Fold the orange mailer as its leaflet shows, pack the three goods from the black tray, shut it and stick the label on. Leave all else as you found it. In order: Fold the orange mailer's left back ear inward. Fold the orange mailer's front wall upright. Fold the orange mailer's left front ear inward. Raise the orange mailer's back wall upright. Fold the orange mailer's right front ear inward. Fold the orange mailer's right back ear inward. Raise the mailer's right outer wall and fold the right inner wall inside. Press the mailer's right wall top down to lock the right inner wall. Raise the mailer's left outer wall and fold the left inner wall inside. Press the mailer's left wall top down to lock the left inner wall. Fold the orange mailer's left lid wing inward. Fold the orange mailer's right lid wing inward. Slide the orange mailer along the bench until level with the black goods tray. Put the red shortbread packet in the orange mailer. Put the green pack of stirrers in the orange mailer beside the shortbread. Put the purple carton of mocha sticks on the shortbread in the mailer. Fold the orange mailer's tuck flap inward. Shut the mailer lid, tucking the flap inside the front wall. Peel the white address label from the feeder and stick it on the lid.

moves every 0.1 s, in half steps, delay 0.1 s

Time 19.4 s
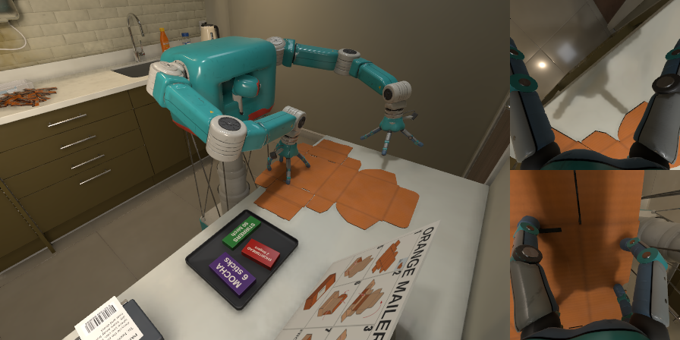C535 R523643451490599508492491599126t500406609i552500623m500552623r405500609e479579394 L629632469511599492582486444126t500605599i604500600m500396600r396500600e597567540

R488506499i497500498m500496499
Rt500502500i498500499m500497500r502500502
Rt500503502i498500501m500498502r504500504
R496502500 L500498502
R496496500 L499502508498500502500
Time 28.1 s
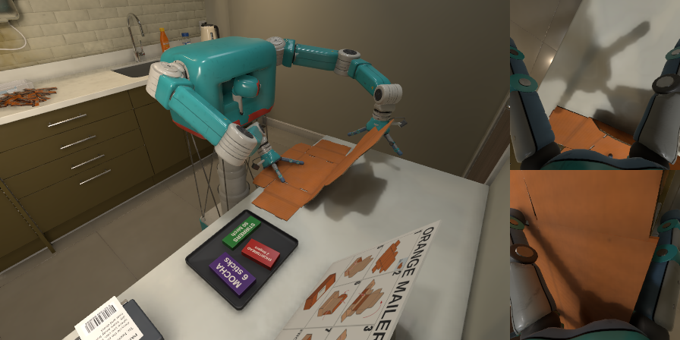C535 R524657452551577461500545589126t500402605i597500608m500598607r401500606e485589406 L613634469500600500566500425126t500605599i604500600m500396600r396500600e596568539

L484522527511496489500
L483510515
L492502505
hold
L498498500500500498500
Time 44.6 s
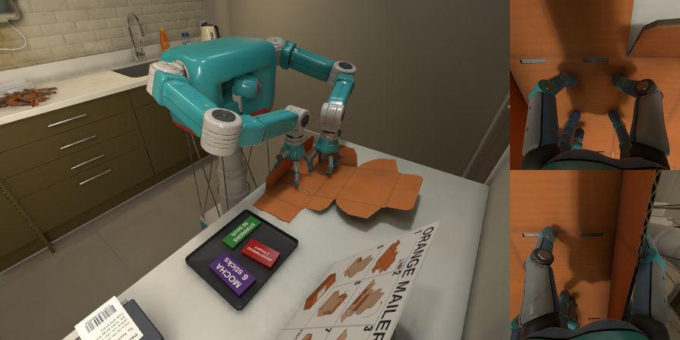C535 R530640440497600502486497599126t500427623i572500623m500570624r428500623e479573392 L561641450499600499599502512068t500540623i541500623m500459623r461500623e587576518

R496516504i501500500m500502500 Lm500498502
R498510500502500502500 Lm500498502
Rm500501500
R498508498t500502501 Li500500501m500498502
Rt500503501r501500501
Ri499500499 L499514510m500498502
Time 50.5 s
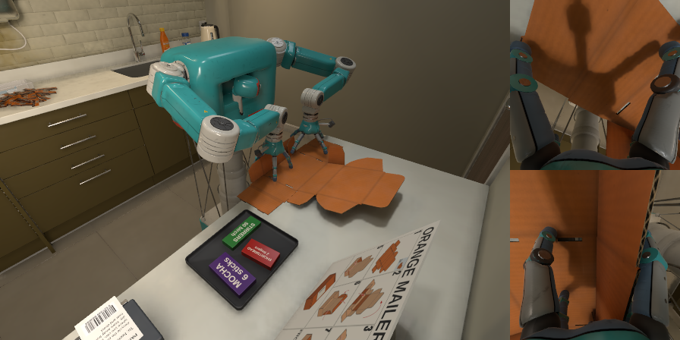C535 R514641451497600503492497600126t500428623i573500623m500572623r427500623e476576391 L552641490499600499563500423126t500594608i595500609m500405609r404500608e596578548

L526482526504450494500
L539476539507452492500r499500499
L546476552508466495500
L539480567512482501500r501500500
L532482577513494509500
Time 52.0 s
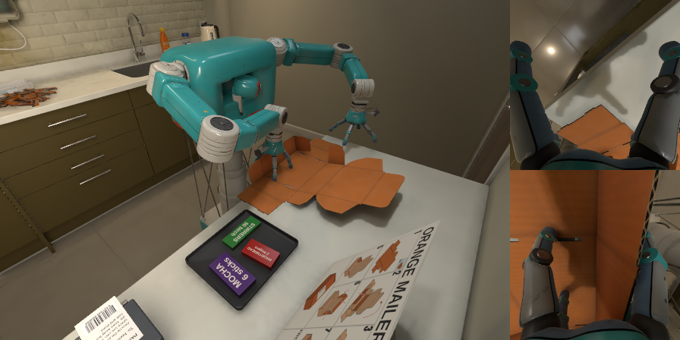C535 R514641451497600503493497600126t500427623i573500623m500572623r427500623e476576391 L604637491497600494581499441126t500594608i595500609m500405609r405500609e598568565

L569516437490506501500
Rt500508503r507500502 L562514442492504499500
L547508455492502497500
L530506472494502498500
Ri499500500 L513502489
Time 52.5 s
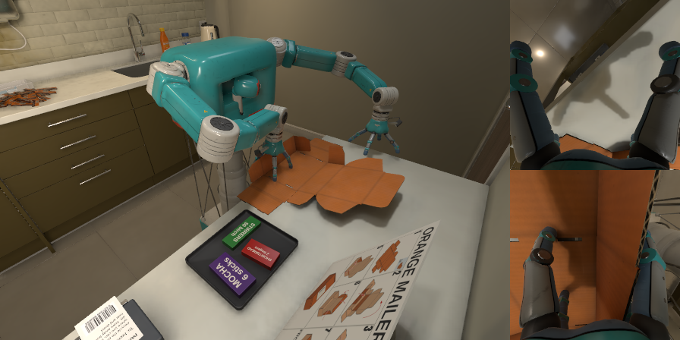C535 R514641451497600503493497600126t500427623i573500623m500572623r428500623e476576391 L619641478496599487578495438126t500594608i595500609m500405609r405500609e597573552

L502498496500500500500
hold
hold
L490502479508500501500
Ri501500500 L477506458514500501500
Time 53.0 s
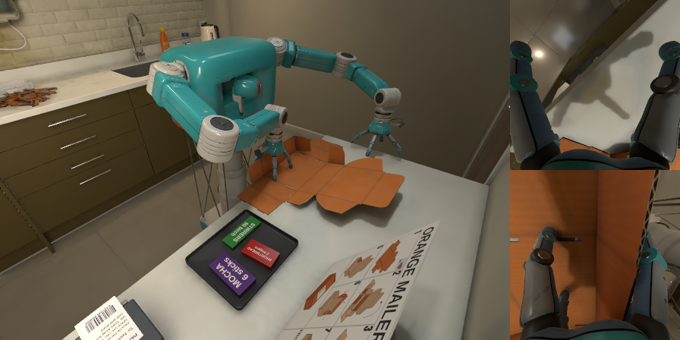C535 R514641451496600503493497600126t500428623i572500623m500572623r428500623e476576391 L619641476496599489578497438126t500594608i595500609m500405609r405500609e597573548

Rt500507503 L466504445512500501500
L462498447502500500500
Rr506500502 L463490455490504503500
Ri499500500 L468484466480508504500
Rt500506502 L472478470472516504500
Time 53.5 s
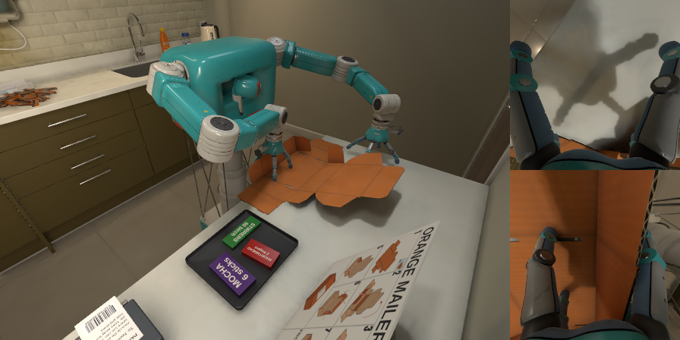C535 R513641451496600503493497600126t500428624i573500623m500572623r428500623e476576391 L610640463493599487576497435126t500594608i595500609m500405609r405500609e595575539

L470472468468524504500
L468466472470528504500
L464462477474528504500
Rt500505502 L456460493486524505500
Rr505500503 L453458511498516504500r499500499
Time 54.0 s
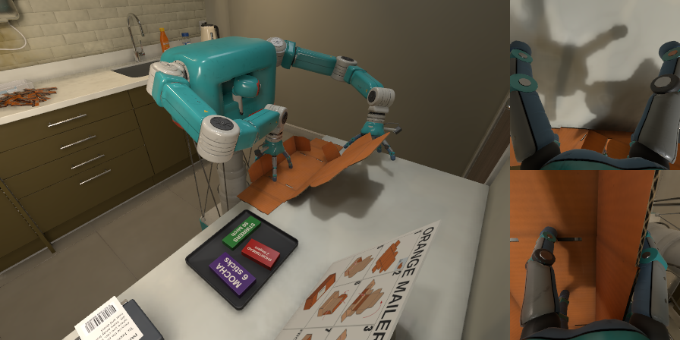C535 R514641451496600503493497600126t500427624i572500623m500572623r428500623e476576391 L600632456484593466560482422126t500594608i595500609m500405609r405500609e596575545

Rt500505501 L448454528512508503500
Rr505500502 L445454542524500502500
L442464550528494500500
Rt500504502 L446476552528492498500r498500499
L459488541518492497500
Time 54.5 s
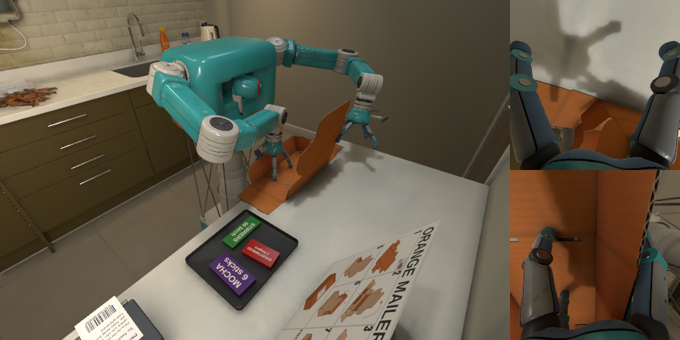C535 R513641451497600503493497600126t500427623i572500623m500572623r428500624e476576391 L586622467483597485560498420126t500594608i595500609m500405609r405500609e598567548

Ri501500500 L474496526508494497500r499500499
L493502508504498496500
Rr504500501 L511504493504500496500
Ri499500500 L521506482
L528508476502502496500
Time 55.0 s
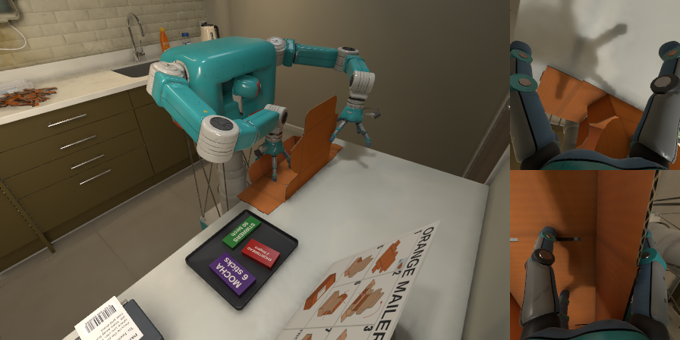C535 R513641452496600503493497600126t500427623i573500623m500572623r428500623e476576391 L585623469486598489562500422126t500594608i595500609m500405609r405500608e598567547

Rt500504501 L530514474
L528518474500504498500
Rr504500502 L525520482502504498500
L525518488r501500500
L527516494502500496500r501500500
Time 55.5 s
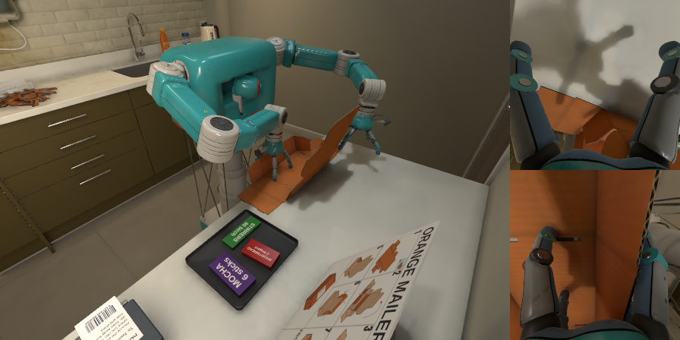C535 R513641451497600503493497600126t500427623i572500623m500572623r428500623e476576391 L593628463488599492561501420126t500594608i595500609m500405609r406500609e597569540

L530514500r499500500
L533512509500500496500
L539512519500500498500r498500499
L547514536500498500500
L550512550498496504500
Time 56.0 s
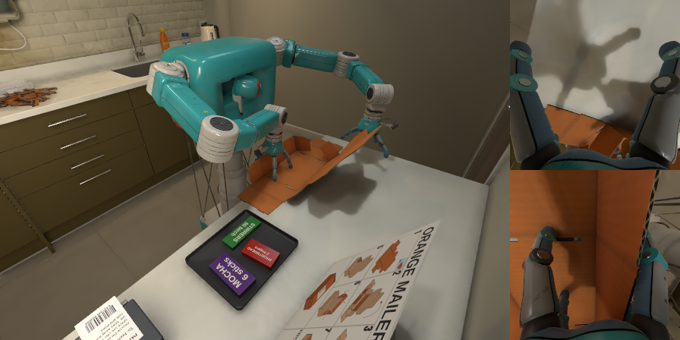C535 R513641451497600503492496600126t500427623i572500623m500572623r428500623e476576391 L603633467490599492561500421126t500594608i595500609m500405609r404500609e597570542

L532502557495496512500
Rt500505502 L504492554493498518500
L473484540491500519500
Rr503500501 L450480524491500519500
L439480513493500519500
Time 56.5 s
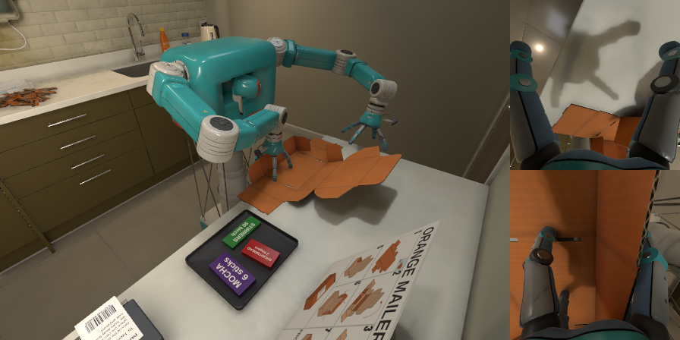C535 R513641451497600503493496600126t500427623i572500623m500572623r428500623e476576391 L602631479476596485562504422126t500594608i595500609m500405609r404500609e598571557

L437480507495500520500
L438480503493500519500
L436482501493500519500
L436480499493500519500
L438482497493498519500
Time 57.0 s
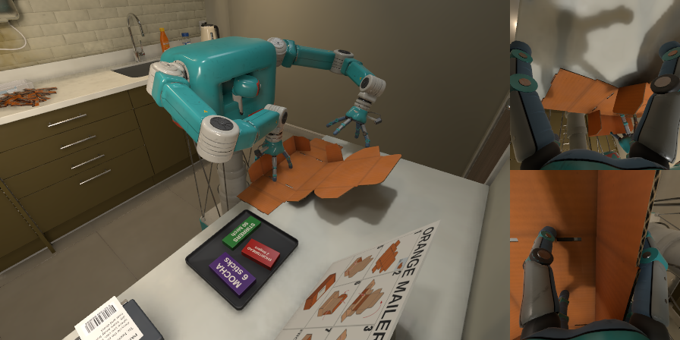C535 R513641451496600503493497600126t500427623i572500623m500572623r427500623e476576391 L584626479459589479561510421126t500594608i595500609m500405609r404500609e597572563

L440484496493498519500
L444484496495500518500
L460488497495500512500
L474492498497500508500e500498502
hold
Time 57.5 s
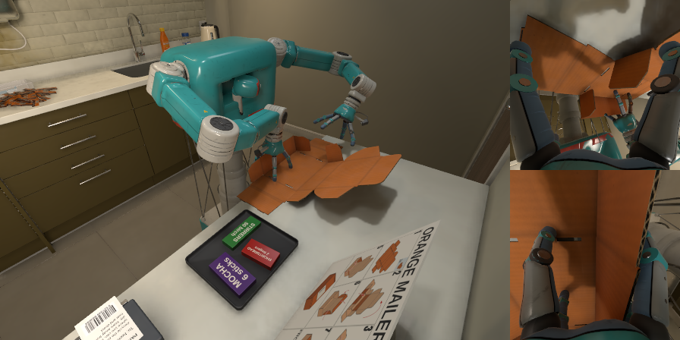C535 R513641451496600503493497600126t500427623i572500623m500572623r427500623e476576391 L571622479448581474560514421126t500594608i595500609m500405609r404500609e597574565

hold
L500498500
Rt500506502
Li495500505
Li489500509
Li485500510
Rt500506503 Li486500509
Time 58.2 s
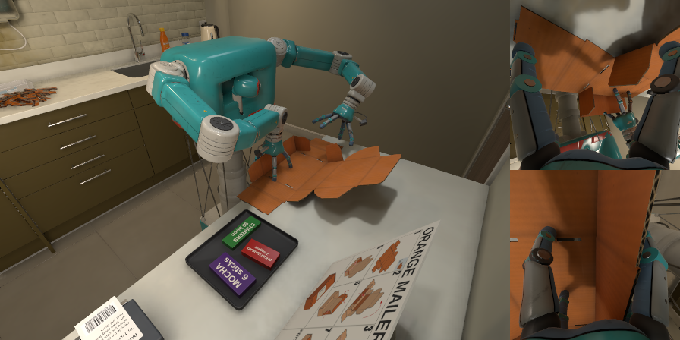C535 R513641451496600503492497600126t500427623i572500623m500572623r427500623e476576391 L571622478447581474560514421126t500594608i589500614m500405609r404500609e597574565

Li489500506
Rt500507503 Li491500504
hold
Rt500506502 Li495500501
Li495500501
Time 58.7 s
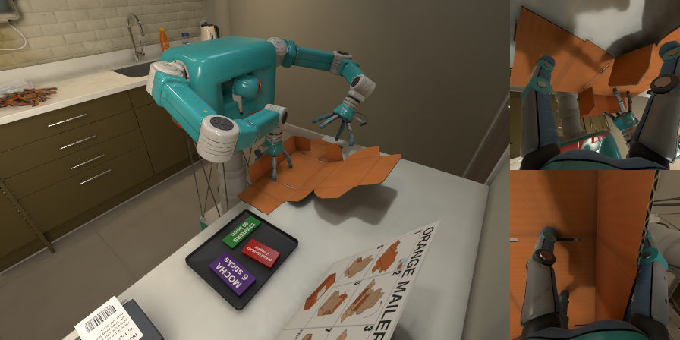C535 R513641451496600503492497600126t500427624i572500623m500572623r427500623e476576391 L571622478447581474560514421126t500594608i573500623m500405609r404500609e597574565

Li495500501
Li495500501
Rt500505502 Li495500500
Li495500500
L500502500500500502500i495500500
L510526501505502516500i494500500
Rt500505501 L518550497510504531500i494500500
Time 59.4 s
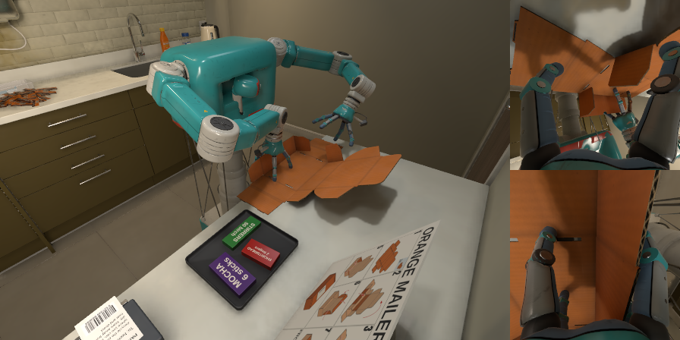C535 R513641451496600503492497600126t500427623i572500623m500572623r427500623e476576391 L572625478443579476559518421126t500595608i561500624m500405609r404500609e596576563

L507546486513504535500i495500500
L486526475516502531500
L474508466518500527500
Rt500505502 L475498460516500525500
L477494460509498517500
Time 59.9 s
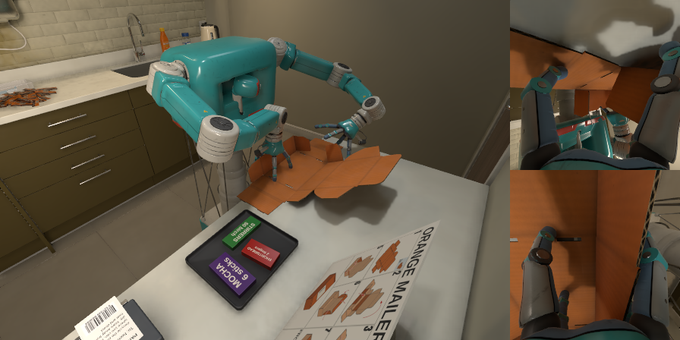C535 R513641451496600503492497600126t500427623i572500623m500572623r427500623e476576391 L569631471422561487548545425126t500595608i557500624m500405609r404500609e593585548

Ri501500500 L476496468503498508500
L477494480498498502500
L481494489494500498500
L482492501488498493500
L481490509485496489500
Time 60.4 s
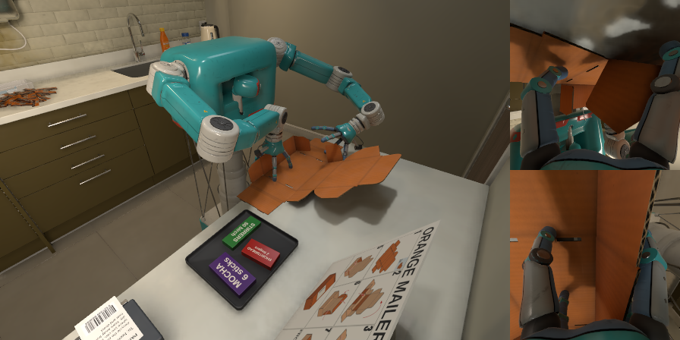C535 R513641451496600503493497600126t500427623i574500623m500572623r427500623e476576391 L564630467422560484549544424126t500595607i557500624m500405609r404500609e593586546

Ri499500501 L477492514483496485500
L475498516481494483500
Rr503500502 L473502518480492478500
Rt500506502 L470506520478490474500
Ri499500500 L468512522478488474500
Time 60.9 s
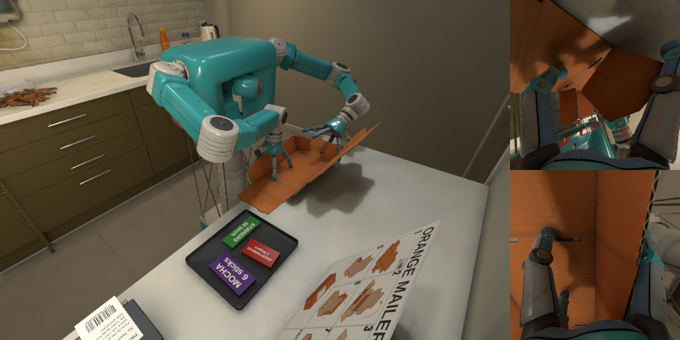C535 R513641451497600503493497600126t500427623i573500624m500572623r427500623e476576391 L557630470436569467561520423126t500595607i557500624m500405609r404500609e594585560

Ri499500500 L468518522480488476500
Rt500506503 L473514510485484481500
L476508494493480485500i506500499
Rt500507503i500500499 L483506487505482492500i512500499
Rr503500500 L487506483512486499500i516500498
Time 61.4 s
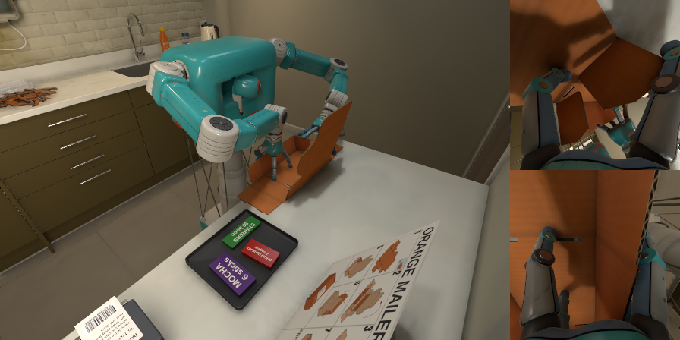C535 R513641451496600503493497600126t500427623i572500623m500572623r427500624e476576391 L552632471454575452574501432126t500595607i552500623m500404608r404500609e594583567

L491510485516492503500i516500498m500501501
Rt500506502i501500500 L491514491514498505500i516500497m500503503
R498508502504500504500r503500501 L492514493510498505500t500499501
hold
hold
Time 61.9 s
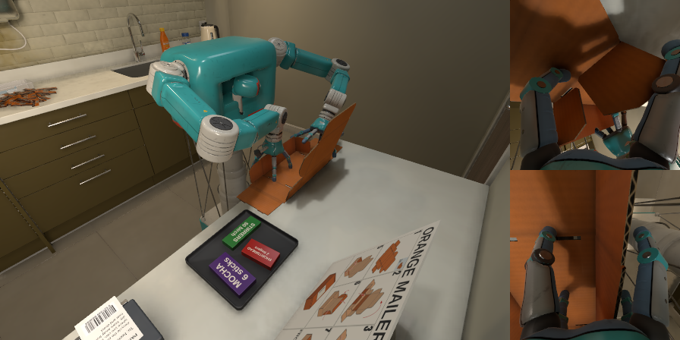C535 R513641451497600503493497600126t500427623i573500623m500572623r428500623e476576390 L552633470455579457575507434126t500596606i552500622m500402606r404500609e595583562

hold
Rr502500501 Li505500502m500507506
Li505500501m500509507
Rt500506502
Li507500501m500507506
hold
Li509500500
Li511500500
Rr501500501
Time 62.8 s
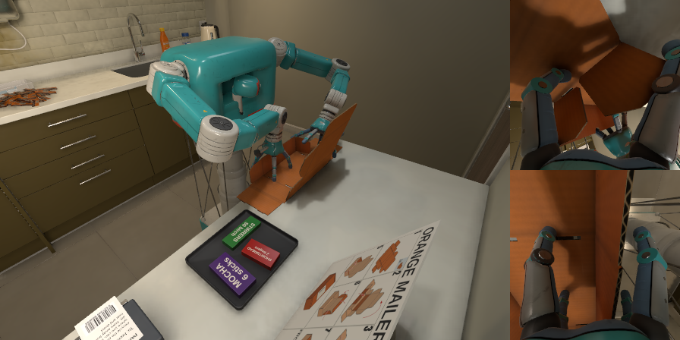C535 R513641451497600503493497600126t500427623i573500623m500572623r428500623e476576390 L552633470455579458575508434126t500596606i551500623m500404608r404500609e595582562

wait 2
Rr501500501 Lt500495505i508500500
Rt500505502 Lt500493507i510500500
Li511500499
Li512500499
Li514500499
Rr501500500 Li515500498
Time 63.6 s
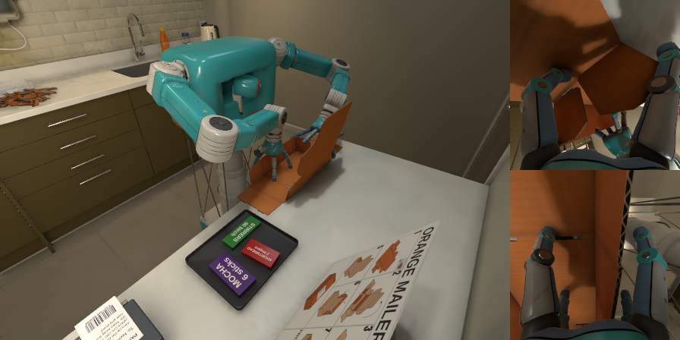C535 R513641451497600503493497600126t500427623i573500623m500572623r428500624e475576390 L552633470455579457575508435126t500593610i551500622m500403608r404500609e595583563

Rr501500500 Li516500498
Rr499500500
Rr500500501
Rr499500500
Rr500500499
Rr500500499
hold
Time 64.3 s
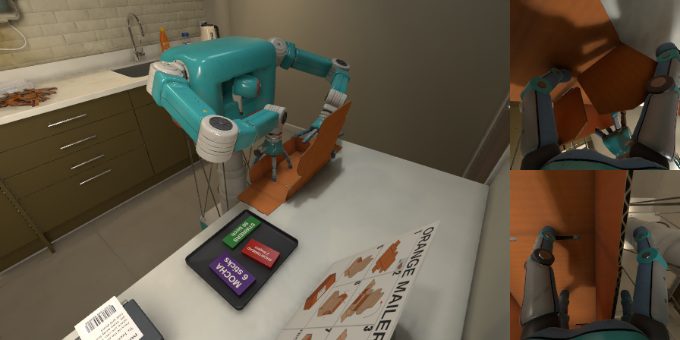C535 R513641451496600503494497600126t500426623i573500623m500572623r427500623e476576390 L551633470455578457575508435126t500593611i551500622m500404608r404500609e594583563

R498508502t500506502 L494506500
L492504501
L490504505
L487504507
Rr502500501 L487506507i505500501
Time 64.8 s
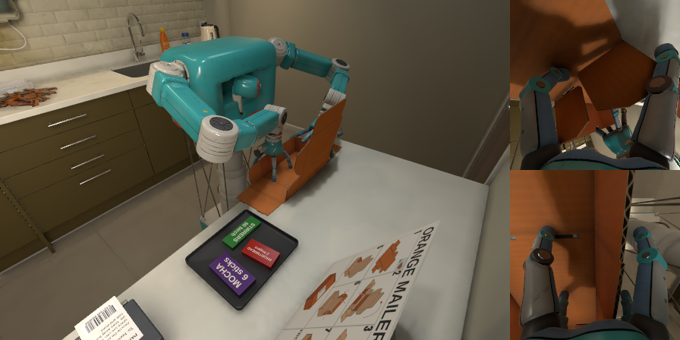C535 R513641451496600503493497600126t500426623i573500623m500572623r427500622e476576390 L550633471455578457575508435126t500592611i553500622m500406610r404500609e594583563

Rt500507502 L488508505i503500501
L490510503i503500502
R500506502 L492514501m500504503
R502498498502500500500t500507503r502500502 L492514501i506500501
R506488494498498498500 Li509500500m500506504
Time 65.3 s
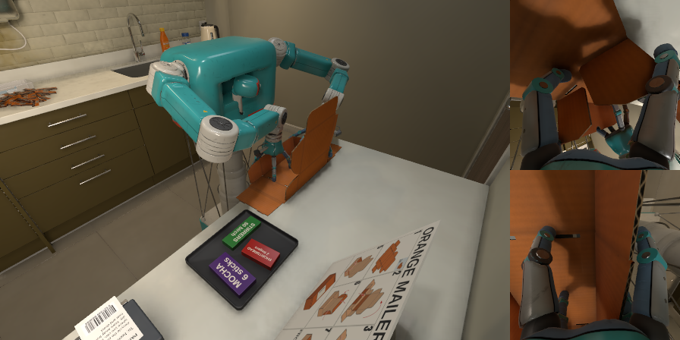C535 R513641451497600503493497600126t500428623i573500623m500572623r427500623e475576390 L550633472456579457576507435126t500591612i550500623m500408611r404500609e594583564

R511482491496498496500t500506502
R513480489496500496500t500501500r501500500
R511484491496500496500t500496499r499500499 Lt500497503i515500498
R506490494496500496500t500495498 Lt500496504i517500498
R502494498t500496498
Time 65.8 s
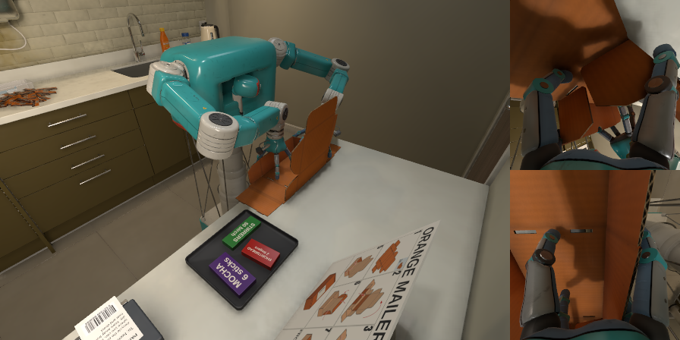C535 R516638449501600499493501600126t500430624i573500623m500572623r428500624e476573390 L549633472455579457576508435126t500591612i549500623m500411614r404500609e594583564

Rt500498499m500501500 Li517500498
Lm499503502
hold
Rm500499500
hold
hold
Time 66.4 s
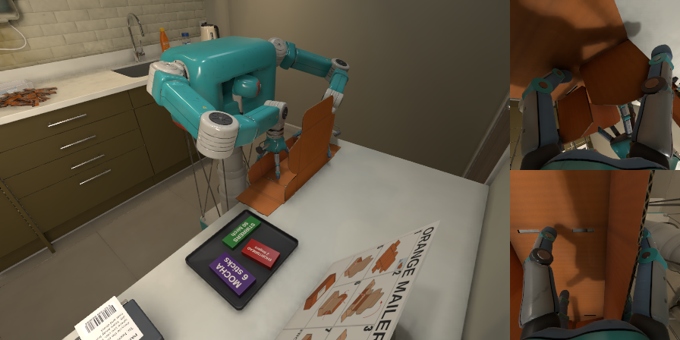C535 R516638449502600499493501600126t500427623i573500623m500573623r427500623e476573390 L549633472455578457576508436126t500590613i550500623m500412614r404500609e594583564

R500500500
hold
R500498500
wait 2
R500502496500498500500
R501502492
R490486495496498496500
R480466502493498491500m500500501 Li509500500m500502501
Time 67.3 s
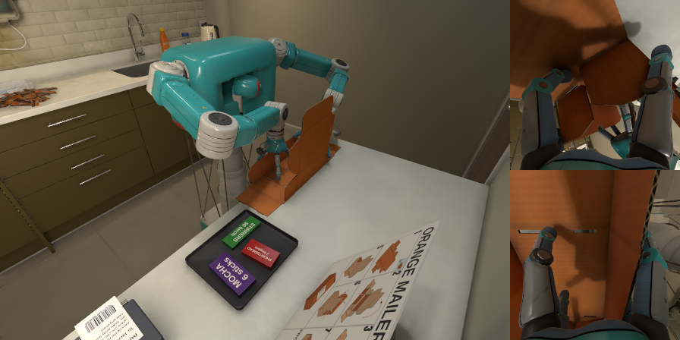C535 R516638448502600499492501600126t500427623i573500623m500573623r427500623e475572389 L549633472455578457576508436126t500590613i550500623m500413615r404500609e594583564

R477444508491500489500 Li510500500m500503502
R479432506491502491500 Li512500499m500504502
R482432497496512498500m500499500 Li515500498
R483438485502524506500 Li517500498m500504502
R478450472503530510500
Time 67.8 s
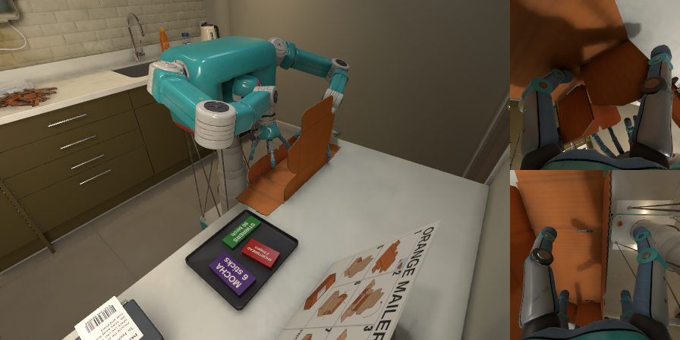C535 R511622448507599493498508600126t500427623i573500623m500573624r427500623e474562387 L549634472455578457576508436126t500590614i549500622m500415616r404500609e594583564

R471460464503532510500
R463472459503532508500
R457482457505530508500
R455490455505530510500
R453494454503530510500
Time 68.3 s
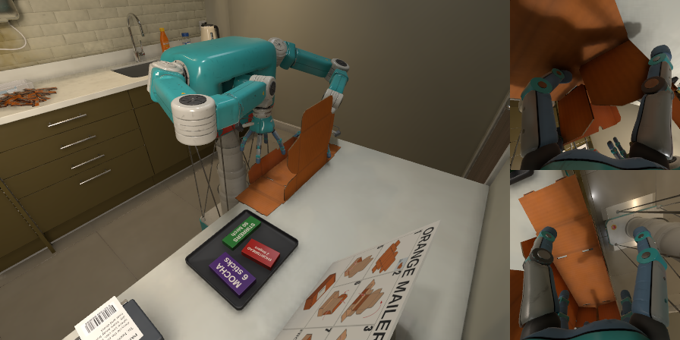C535 R502614437497600496526505596126t500427623i573500623m500572623r427500623e461558379 L549634472455578457576508436126t500590614i549500622m500415616r404500609e594583564

R451500456503530510500
R451504458503530510500
R449510464503530508500
R446514468503530508500
R446520474503530510500
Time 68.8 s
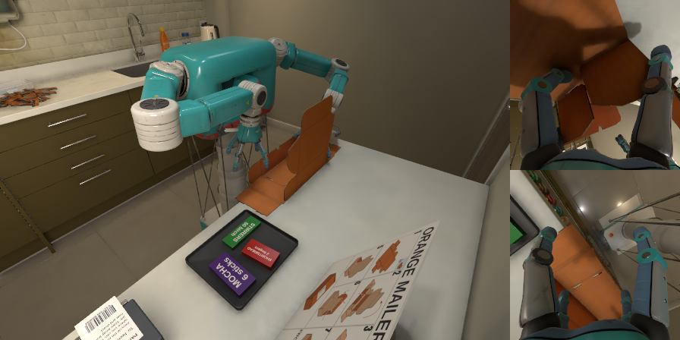C535 R488616426488599502552505585126t500427623i573500623m500573623r427500623e442558373 L549634472455578457576508436126t500590614i549500622m500416616r404500609e594583564

R447526480503530510500
R449530488503530508500
R454530495503526508500
R466524497504520506500
R478516500502512504500
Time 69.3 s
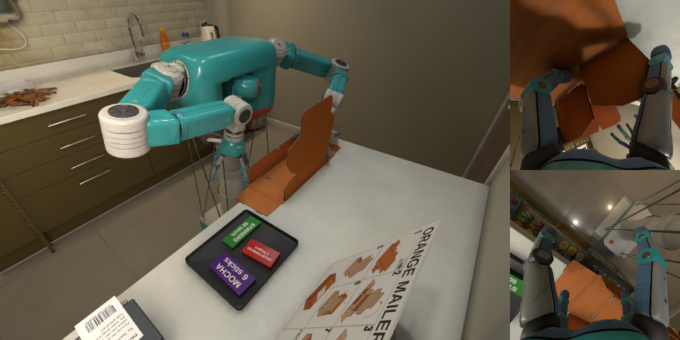C535 R475624422481598509572508568126t500427623i573500623m500573623r427500623e429560372 L549634472455578457576508436126t500590614i549500622m500416616r404500609e594583564

R490506501500506502500
hold
R500498500
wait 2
Rt500494497i506500497m500506497r494500497
Rt500483491i517500491m500517491r483500491
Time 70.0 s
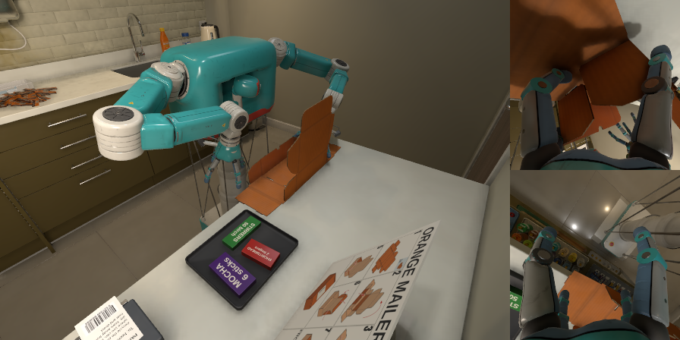C535 R473625422480597510575509565126t500426622i574500623m500574623r426500623e428561372 L549634472455578457576508436126t500590614i549500622m500416616r404500609e594583564

Rt500474482i526500482m500527482r474500482
Rt500476480i525500479m500526479r475500479
Rt500484485i517500484m500517484r483500484
hold
Ri504500495
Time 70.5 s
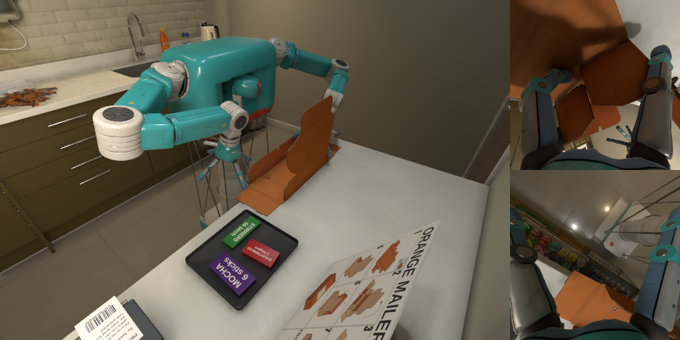C535 R473625422480597510575509565126t500397602i603500601m500603602r397500601e428561372 L549634472455578457576508436126t500590614i549500622m500416616r404500609e594583564

hold
R498500500t500501501i496500504m500496504r504500504
R498510500t500504504m500495505
R500520500t500504504m500497503
R500532498t500508506i496500503m500496503r504500503
R500540498t500502502i501500499m500501499r499500499e502518500
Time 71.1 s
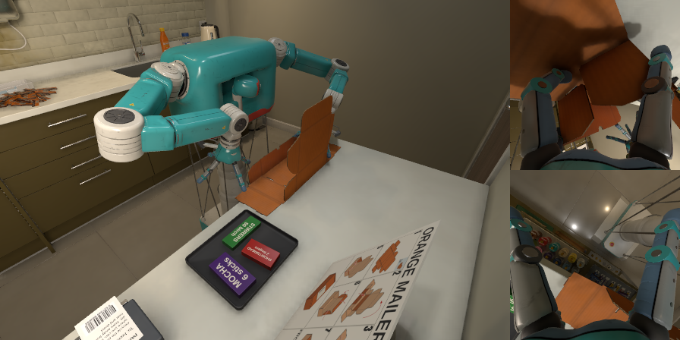C535 R473629422480597510575509565126t500401605i597500608m500597608r403500608e428564373 L549634472455578457576508436126t500590614i549500622m500416616r404500609e594583564

R498536498t500496495i507500493m500506493r494500493
R504524494t500502500i501500499m500501499r500500499
R522510476496502496500t500506505i498500502m500498502r502500502
R543498457491502491500t500503502i502500498m500506494r494500494
R561498462485500487500t500501500i500500499m500505495r494500494
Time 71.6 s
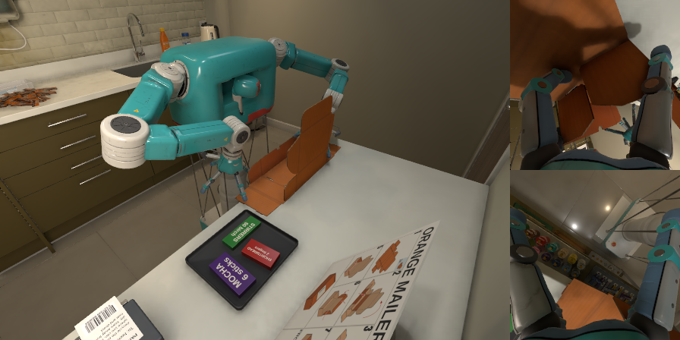C535 R476636418482598508576509565126t500405609i596500609m500595610r406500611e429566373 L549634472455578457576508436126t500590614i549500622m500416616r404500609e594583564

R572504481483500485500t500500499i501500499m500503497r497500497
R572510505485498485500i499500501m500500499r501500501 Li508500501m500503502
R566514527489498487500i498500501m500498501r503500502 Li509500500m500503502
R555514542497494488500i498500501 Li510500500m500504502
R542512549503486490500r502500502 Li512500499
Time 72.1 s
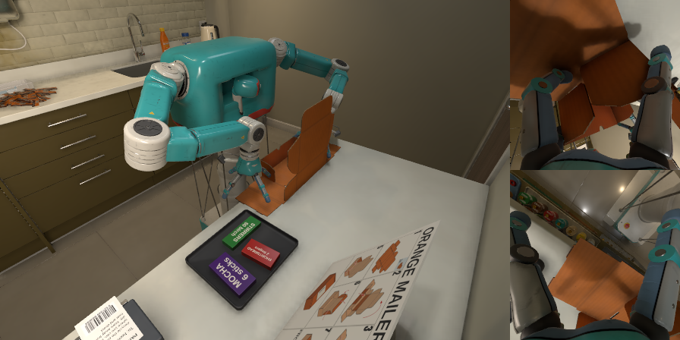C535 R494639418494600496575507565126t500406608i596500609m500595609r403500608e444572375 L549634472455578457576508436126t500590614i549500622m500417617r404500609e594583564

R531510544507472492500t500508506i491500507m500488508r509500507 Li514500499
R522508534506462494500t500499500i500500499m500501499r501500501 Li516500498m499503502
R512506521504468496500t500498499i501500499m500504497
R505502510502480498500t500496497i504500497m500508494r497500497
R502498504m500506495
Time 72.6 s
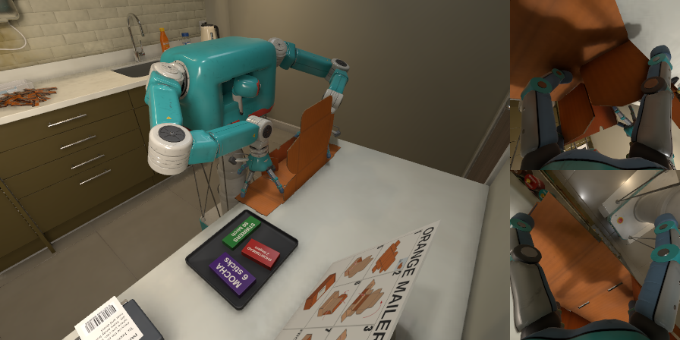C535 R501641427500600500557500582126t500406609i594500610m500593610r406500610e450575377 L549634472455578457576508435126t500590614i549500622m500418618r404500609e594583564

R498498500500500500500m500504496
R491494489498520502500m500503497
R482490477496538504500
R471484460492538505500
R458482449491528509500
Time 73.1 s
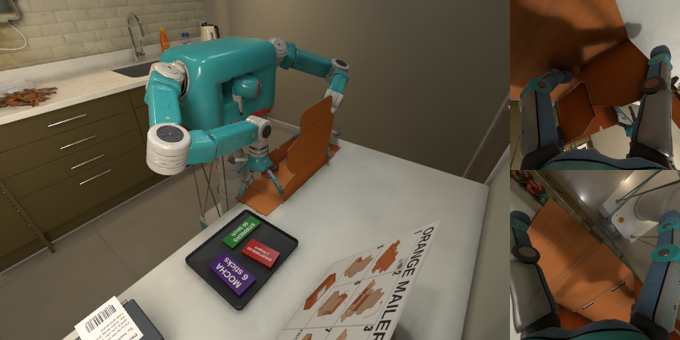C535 R499640423498600498569502572126t500405608i595500609m500595608r405500609e446573376 L549634472455578457576508435126t500590614i549500622m500418618r404500609e594583564

R441480452499516512500m500501499
R431482461507508515500
R451488478507502509500m500501500
Rm500501500
Rm500499501
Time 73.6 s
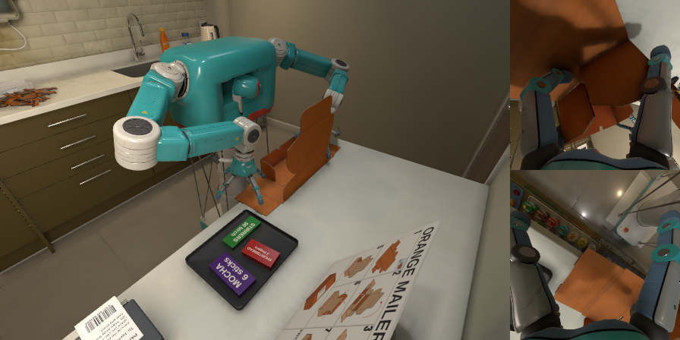C535 R486636413489599500576508564126t500405608i595500609m500597608r405500609e434568373 L549634472455578457576508435126t500590614i549500622m500418618r404500609e594583564

R500498500500500502500
Rm500499500
hold
R500498496
R500498476500496498500
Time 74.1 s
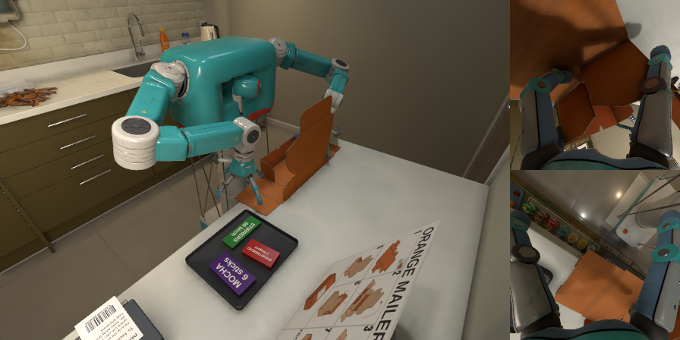C535 R486636413488599500576509564126t500405608i595500609m500595609r405500609e434568373 L549634472455578457576508435126t500590614i549500621m500418618r404500609e594583564

R502500452498492498500
R507502430498488498500e480480499
R512502417498486498500
R521500411498484498500
R532500414498484496500
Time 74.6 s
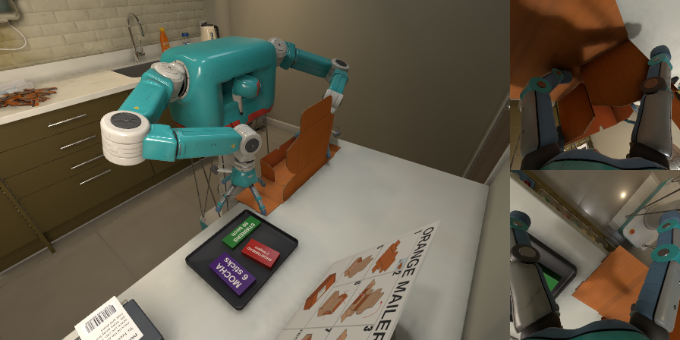C535 R488637396490599498570508571126t500405608i595500609m500595609r405500609e429563372 L549634472455578457576508435126t500590614i549500621m500418618r404500609e594583564

R548498421496484496500
R559498432496484498500
R572498449496484498500
R578496472498484498500
R576494504498484496500
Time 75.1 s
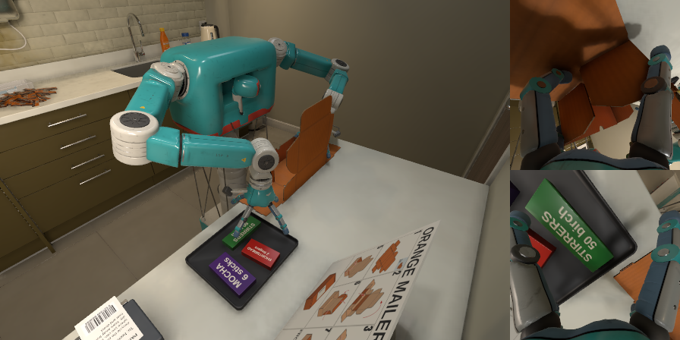C535 R504637378493600495558508581126t500405608i595500609m500595609r405500609e440565373 L549634472455578457576508435126t500590614i549500621m500418618r404500609e594583564

R568494529496486496500
R548494534496490498500
R520496530
R475498534500504498500e484490495
R442500546500510498500e457490489
